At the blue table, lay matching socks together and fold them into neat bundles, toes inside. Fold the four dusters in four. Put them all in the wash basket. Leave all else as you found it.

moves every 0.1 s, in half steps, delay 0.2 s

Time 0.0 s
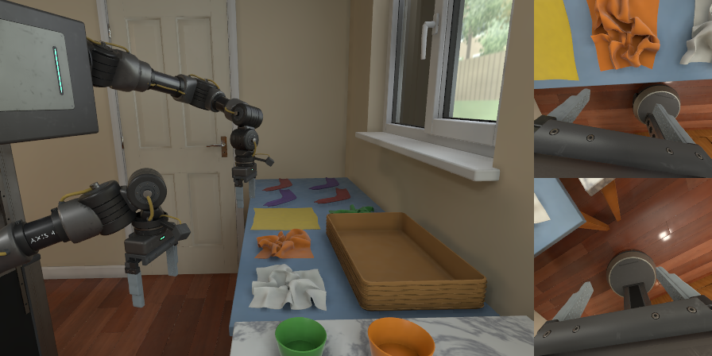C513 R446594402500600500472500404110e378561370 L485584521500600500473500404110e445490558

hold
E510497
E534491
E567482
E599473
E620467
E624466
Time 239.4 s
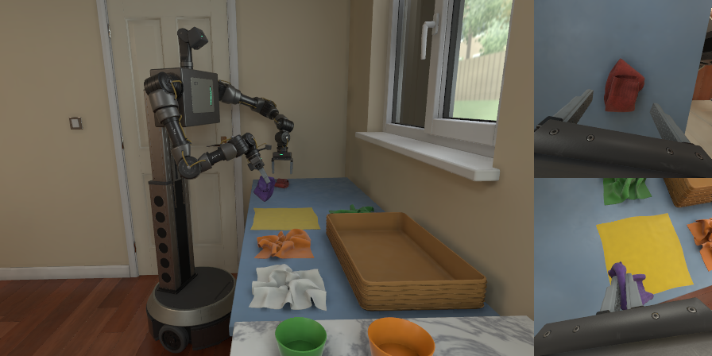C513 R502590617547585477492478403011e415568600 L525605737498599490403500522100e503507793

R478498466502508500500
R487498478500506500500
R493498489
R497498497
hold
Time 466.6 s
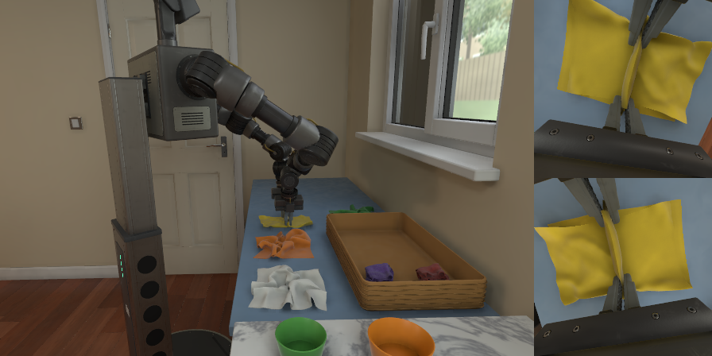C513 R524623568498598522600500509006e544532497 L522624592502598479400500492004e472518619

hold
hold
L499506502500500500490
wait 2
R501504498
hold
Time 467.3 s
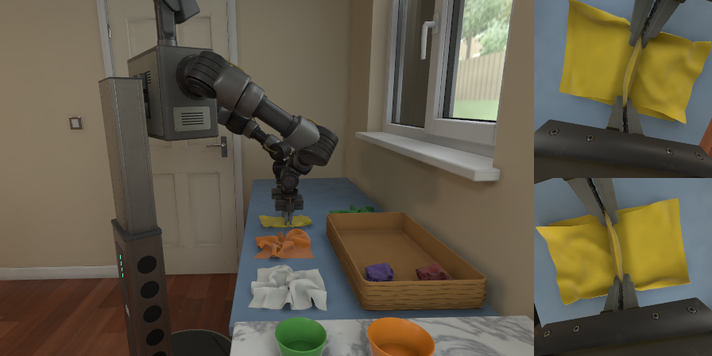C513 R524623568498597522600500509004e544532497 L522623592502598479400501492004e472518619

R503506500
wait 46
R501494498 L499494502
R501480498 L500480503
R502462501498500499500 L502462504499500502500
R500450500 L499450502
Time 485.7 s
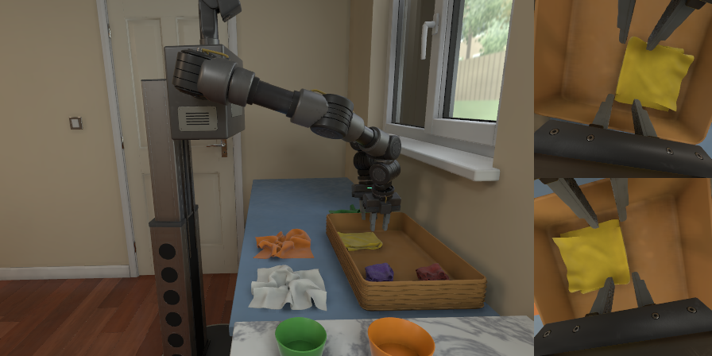C513 R596604511503598522600497501031e549506462 L596604536503598478400503499032e559505595

R416484492 L416482504500500504500
R416488492 L418488504
R414492490500500504500e485500446 L416492504500500504500e497502530
R416496490e485502454 L416496504500502504500e498504522
R416504486498500504500e485508462 L418502504502502504500e496510512
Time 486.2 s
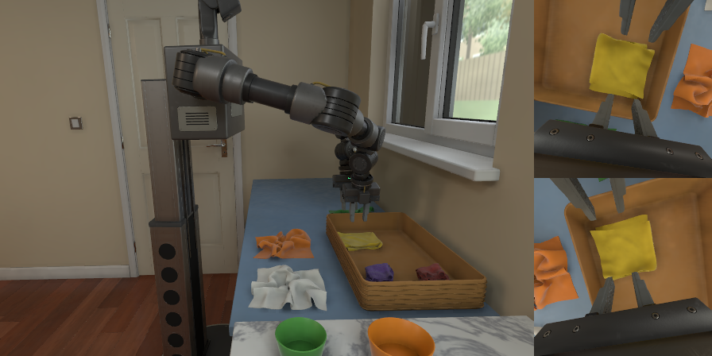C513 R576597509502598522600498500031e545505444 L575597537502598479400502499032e559504607

R418512480496500504500e483514468 L418512502504500502500e496516500
R420520476494500502500e483518472 L420518502506500502500
R422524476494498502500e483522476 L422524500508500500500
R423526474494498502500e484520480 L424526500508500500500
R425526474492500500500 L424526500508500500500
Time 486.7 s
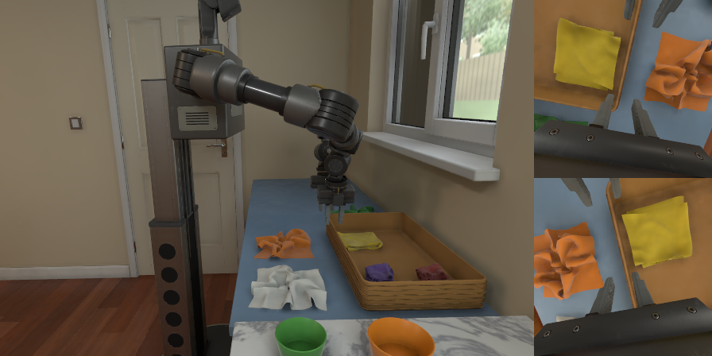C513 R554600504500598518600500500031e541509436 L554599538500598481400500499032e558508606

R432524477492500500500 L434522503506500500500
R442520483 L444520501506500500500
R458514487496500502500 L460516503
R474510489 L472510501
R488506496 L488504500
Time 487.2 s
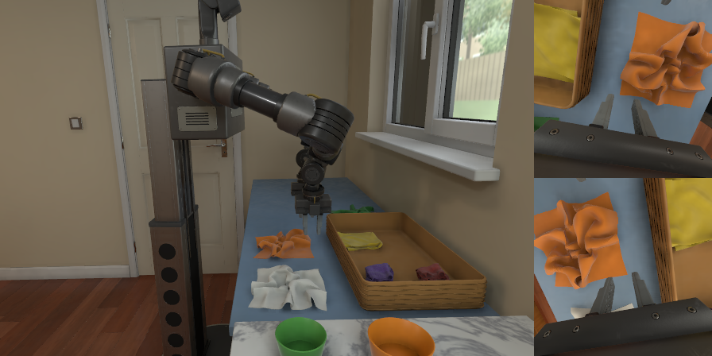C513 R537606498500599513600500501031e537514432 L537606538500599487400500499032e556515600

L496502500
hold
hold
R500512500 L498512500502500500500
R500526502498500500500 L498526498
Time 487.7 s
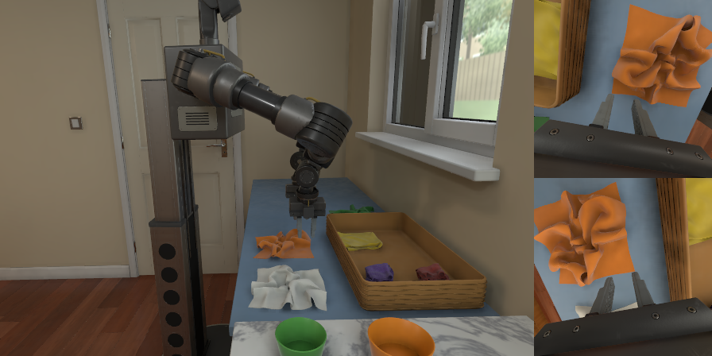C513 R535607498500599512600500501031e537515432 L534607539500599488400500499032e556516600

R498540504 L496540498502500500500
R500548506498500500500 L498548498502500500500
R500554504 L496554500
R500552504498500498500 L498552500502500500500
R498542502 L498542500
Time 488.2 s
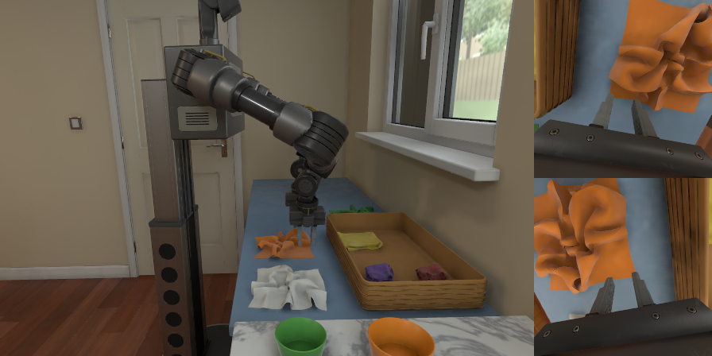C513 R535617498499599511600501501031e535522435 L534617538500599490400500499032e552523598

R498528502 L500528500e494512496
R500514500 L500514500
hold
hold
hold
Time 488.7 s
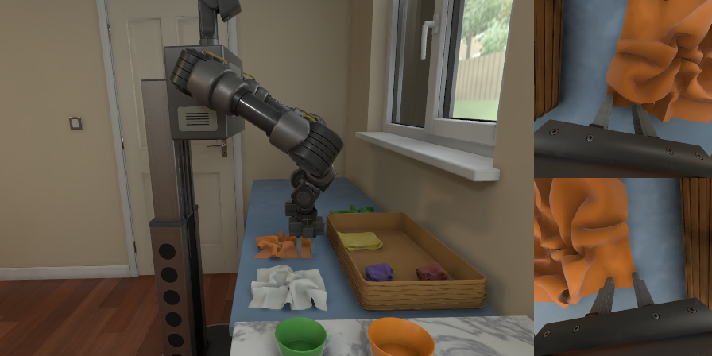C513 R535624499500599510600500501031e533526437 L534624538500600490400500499032e551526597

hold
R500502500 L500502500
L500504500
R500504500
R500506500 L500506500
hold
L500504500
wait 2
R500504500500500500490 L500504500500500500490
R500504500500500500490 L500504500500500500490
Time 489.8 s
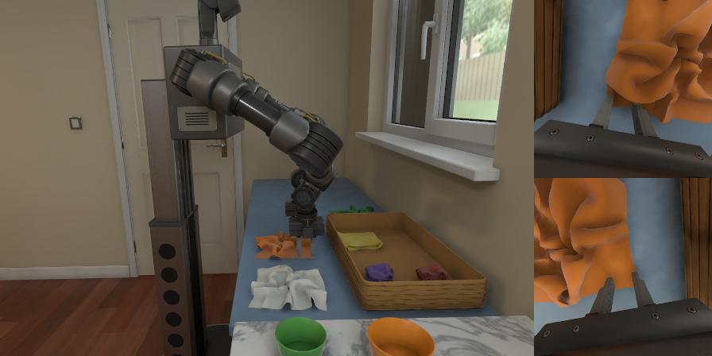C513 R535624499500600510600500501031e533526437 L534624538500600490400500499032e551526597

R500504500500500500490 L500504500500500500490
R500504500500500500490 L500506500500500500490
R500504500500500500490 L500504500500500500490
R500504500500500500492 L500504502500500500492
R500506500500500500494 L502506502500500500494
hold
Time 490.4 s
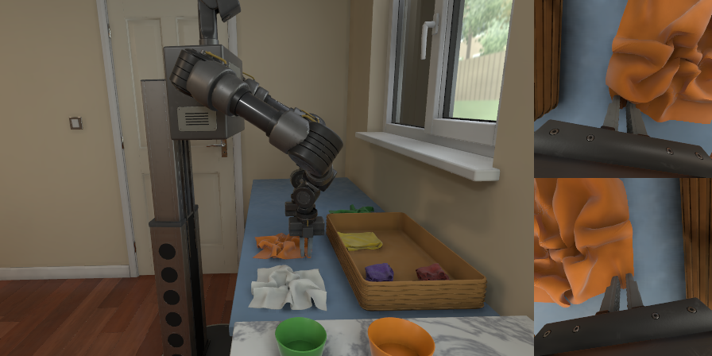C513 R535624499500600510600500501005e533526437 L533624538500600490400499499006e551526597

R500504500 L500504500
hold
R500504500500500500495
L500506502
hold
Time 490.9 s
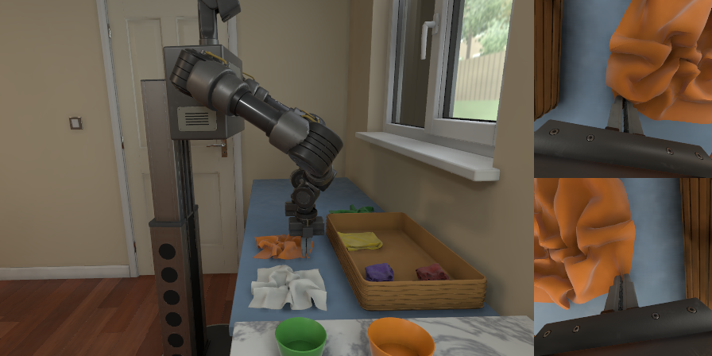C513 R535624499500600510600500501002e533526437 L534624538500600490400499499005e551526597

R500506500
L502504500
hold
R500504498
L500506502
hold
R500506500
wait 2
R500504500
hold
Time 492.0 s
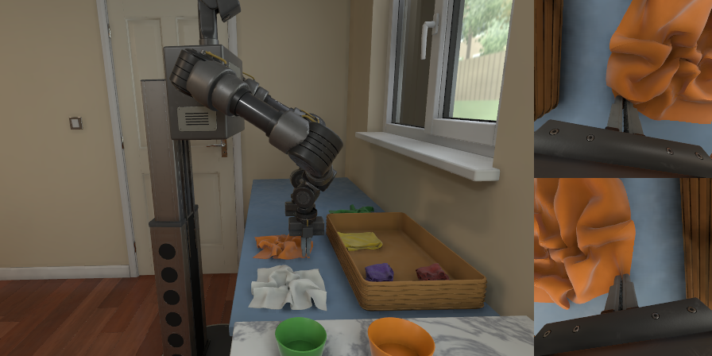C513 R535624499500600510600499501002e533526437 L534624538500600490400499499005e550527598

L500504500
hold
R500506500
L500506502
R500504500
hold
hold
R500506500 L500504502
hold
hold
R500504500 L502506500
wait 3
R500506500
L500504502
hold
R500504500 L500506502
hold
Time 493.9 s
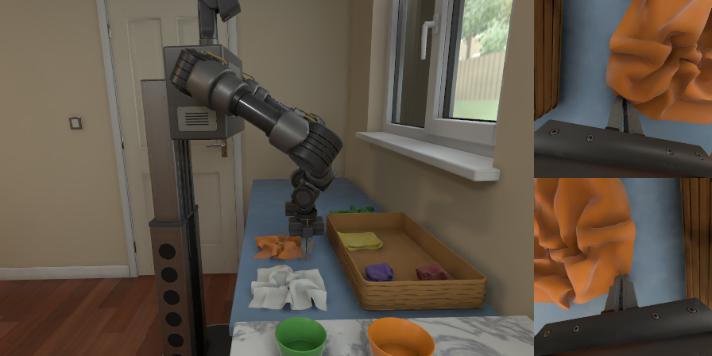C513 R535624499500600510600499501002e533526437 L534624538500599490400500499005e550527598

hold
hold
R500506500
hold
hold
R500504500
hold
hold
R500506500
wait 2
R500492494502500502500 L502490508
R500476490 L502476514
R500454486 L502456520500500498495
R496440482 L499442524
R496432480 L499432528
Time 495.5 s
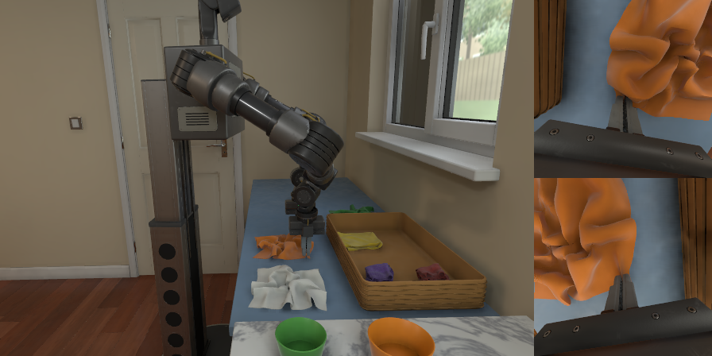C513 R535619497500599511600500501002e533524434 L534619540500600490400500499003e552524600

R496426480 L499426528e524444521
R498424482 L499424526
R500424482 L499424524
R498424486e516440486 L498424520e520436508
R498422488e520424492 L498422518e524416501
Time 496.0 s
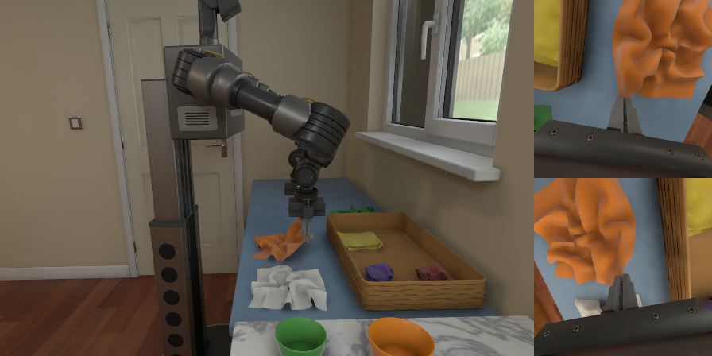C513 R534602492500599511600500501002e536511427 L534601547501599490400501499002e558510606

R498420492e522414496 L498420518e520414498
R498422494e518418498 L498420514e514420500
R500420498e518410504 L498420510e512408494
R500418500e514408506 L498420506e508400490
R498418502e510416506 L498418504
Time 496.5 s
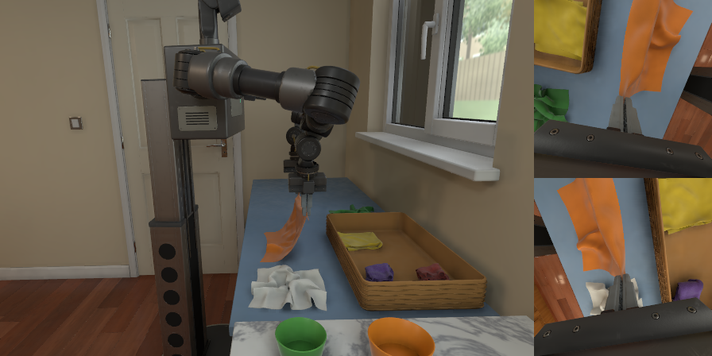C513 R534581490500599511600500500002e541490426 L533581551501599490400501499002e562488606

R498420502 L496420504
R498430502 L498430504
R498442502 L498442506
R500458502 L500458504
R502472502 L500472502
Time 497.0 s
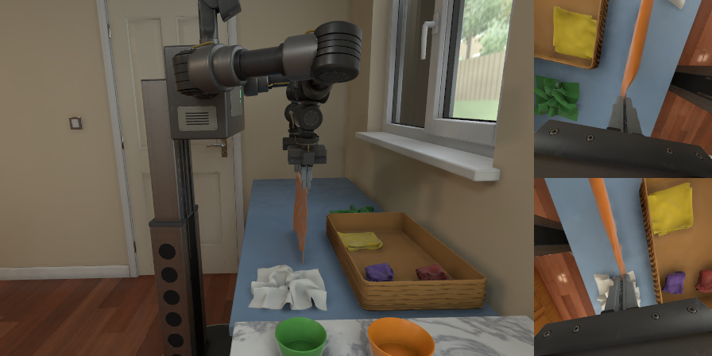C513 R534561490500599510600500501002e541472426 L533561552501599490400501499002e562468607

R500486500 L500486500
R500494500
hold
hold
L500500500
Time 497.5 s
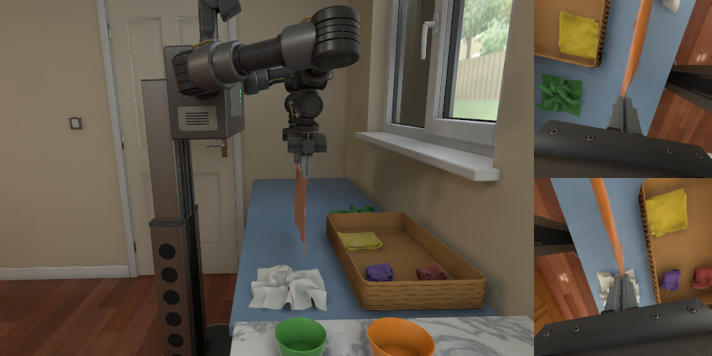C513 R534555490500599510600500501002e541468426 L533555553500600490400500499002e562465608

hold
hold
hold
hold
hold
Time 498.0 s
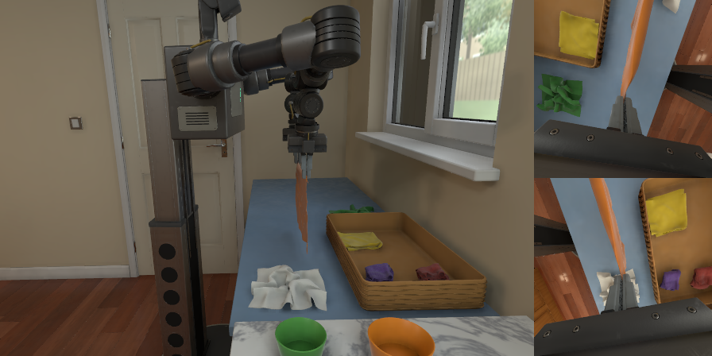C513 R534556490500599510600500501002e541468426 L533556553500600490400500499002e562465608

hold
hold
hold
hold
hold
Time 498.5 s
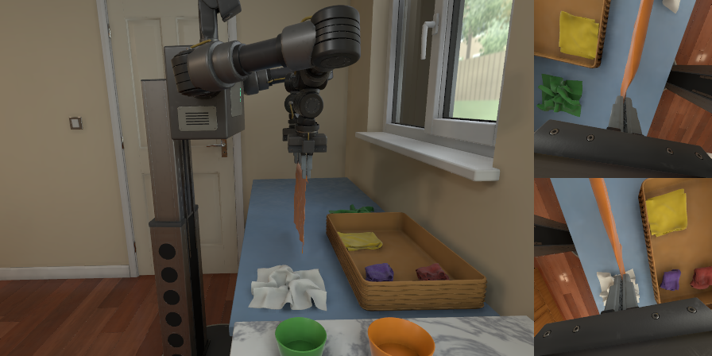C513 R534556490500599510600500501002e541468426 L533556553500600490400500499002e562465608

B498500504
B492500515
B484500531
R496498504 B476499546
L492498507 B469498559
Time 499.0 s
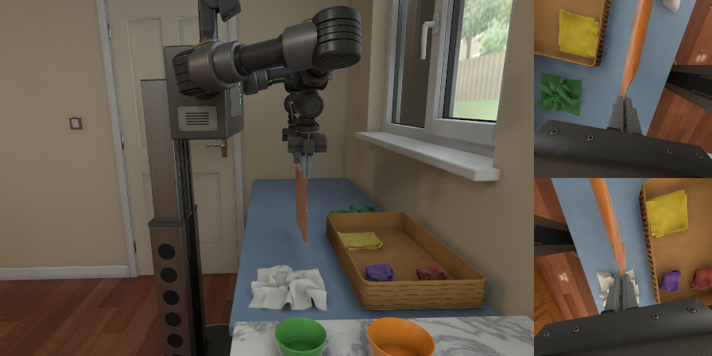C513 R533556492499599511600501503002e542468430 L531556555500600490400500496002e555465613

B464498567
R495498503 L495498503 B462498569
B462498570
B464498566
B469498558
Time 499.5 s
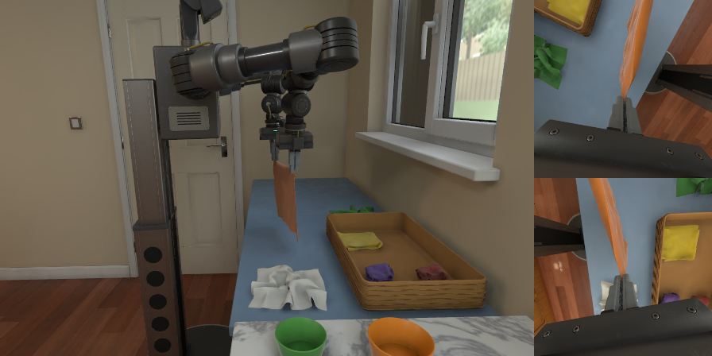C513 R521556516497599510596500529002e546468457 L502555576503599490404500471002e515465637

B475499546
B482499532
R503502497 B491500515
L506502496
hold
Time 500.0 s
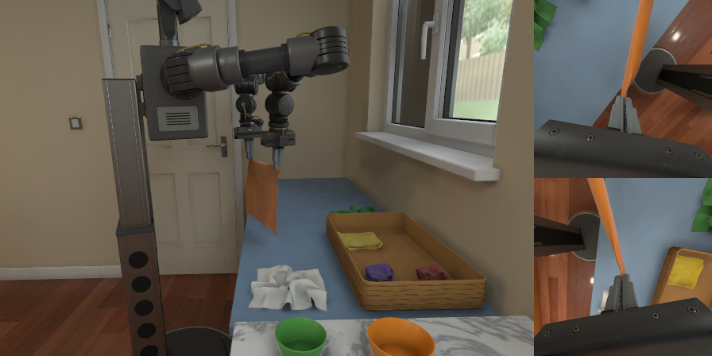C513 R511555528496599509590500543002e546468473 L484555584505599491410501457002e487465646

hold
hold
hold
L497498501
hold
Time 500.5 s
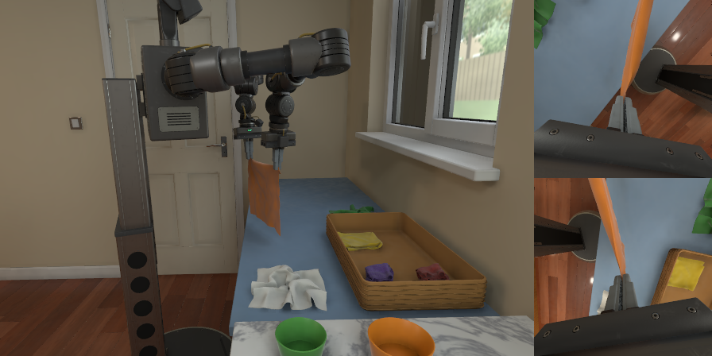C513 R512556527495599509590500543002e546468472 L485556584504600491410500457002e487465646

hold
hold
hold
hold
hold
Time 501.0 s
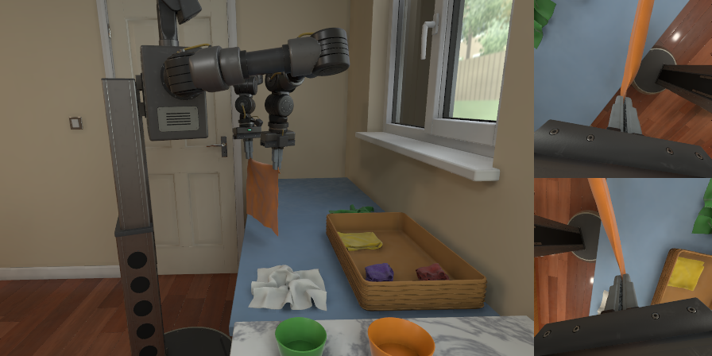C513 R512556527495599509590500543002e546468472 L485556583504600491410500457002e487465646

hold
R508500506500502500500 L514500507500502500500
R518500513501506498500e498486508 L530502517500506500500
R527502522501510498500e496476516 L546502529501510498500
R532502529501512498500e497482514 L557502537501512498500
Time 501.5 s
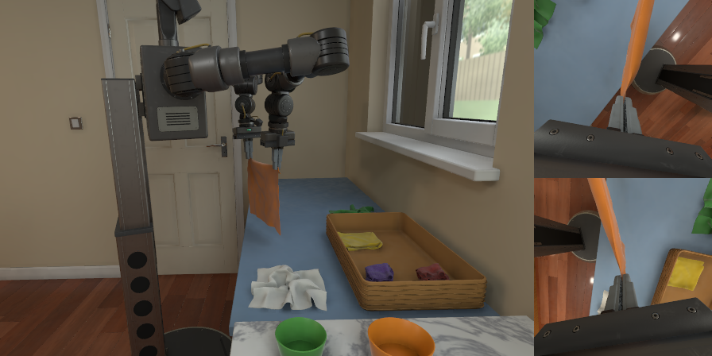C513 R513556528495599509591500542002e545467473 L487555584505600491409500458002e486465648

R537500534501514498500 L568502543500512496500
R541502534500514496500 L572502544500514496500
R543500535500514496500 L576502544502516496500
R541502534502516496500 L576502544501516498500
R541502534502516496500 L574502543502514496500e496494504
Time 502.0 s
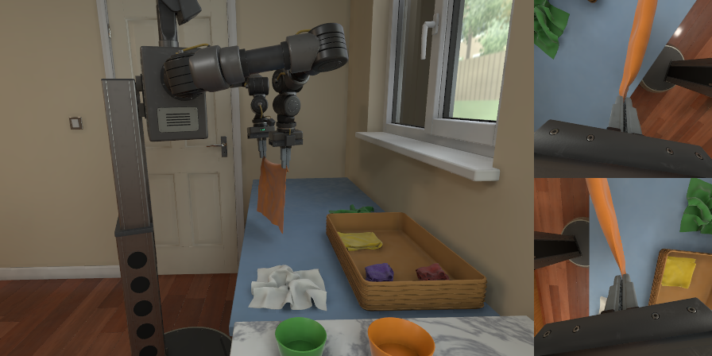C513 R522556536499600510595498531002e545465478 L503556595505599491405502469002e481467655

R541504534502516496500 L572502544502514496500
R544504533502514496500 L574502543500516496500
R546504534502514496500 L575504542500514496500
R551504536501512494500 L579506539501512494500
R556508536501512494500e498500530 L580508537502512492500
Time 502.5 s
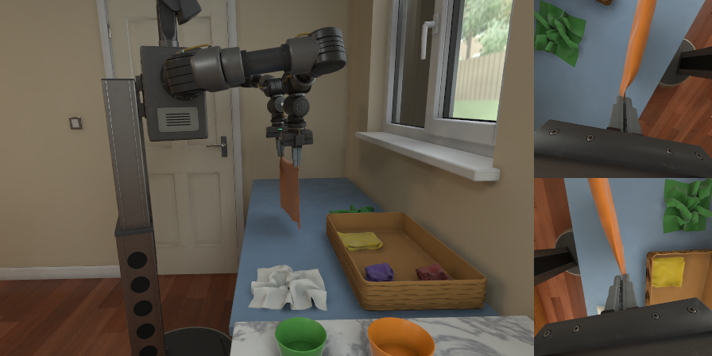C513 R535557546503599511599495516002e545467483 L525557607506599490401505484002e481467656

R557510535502510492500 L578510536502510492500
R558508536502510492500 L578510536502510492500
R557508535500510491500 L578510536502510492500
R557508533499510493500 L578510536502508492500
R552508530501508494500 L570510530501508494500
